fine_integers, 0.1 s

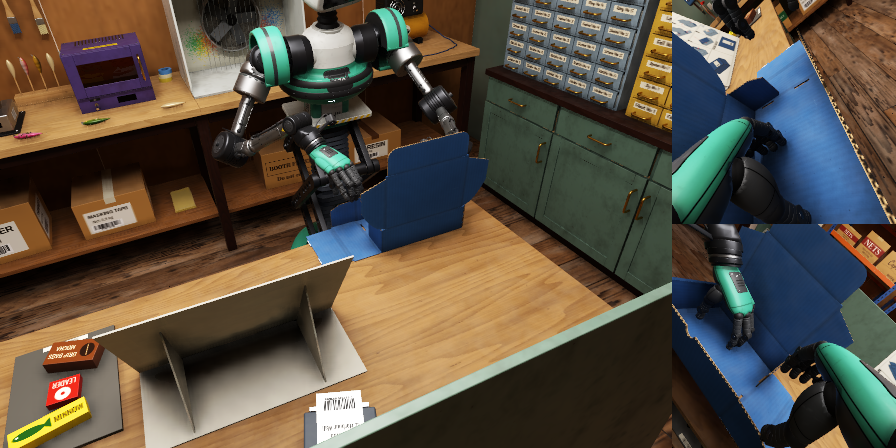R 534 -156 918, 22 10 -97, 88 41 24, 68, tips 15 5 125, 21 88 126, 4 89 125, -13 89 121, -28 90 109. L 603 31 816, 2 -1 -100, -22 98 -1, 83, tips 15 4 125, 21 -94 126, 4 -94 125, -13 -97 122, -27 -96 107. Base. Camera 1536 -543 1584, -77 27 -58, 37 93 -6
53449,-15587,91794,16008,25291,3136,6813,1467,531,12463,2090,8829,12557,385,8859,12541,-1280,8873,12147,-2755,8966,10903,60261,3069,81625,-3446,31063,-155,8261,1485,379,12463,2103,-9358,12573,416,-9407,12467,-1274,-9654,12169,-2733,-9566,10671,0,0,0

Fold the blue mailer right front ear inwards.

50946,-17837,91657,15256,26040,3075,7518,1467,231,12463,2090,9129,12557,385,9159,12542,-1280,9173,12147,-2726,9410,10719,60155,3338,79879,-3455,31171,-23,8043,1485,-21,12463,2121,-9447,12564,401,-9453,12549,-1272,-9671,12167,-2756,-9637,10646,-11,-2,1
